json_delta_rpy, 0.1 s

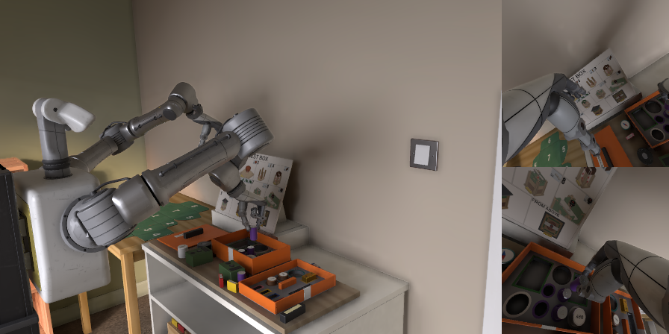R 650 -28 147, 0 0 -100, 98 -20 0, 10, tips 16 32 134, 17 68 135, 7 49 68, -12 47 60. L 648 187 389, 0 0 -100, -100 0 0, 104, tips 9 10 133, 25 -112 135, 6 -113 135, -11 -113 131. Base. Camera -212 -1167 665, 59 78 -21, 79 -61 -4

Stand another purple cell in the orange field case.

{"right": {"position": {"x": -3.4, "y": 15.6, "z": -7.6}, "grip": 0.00}}
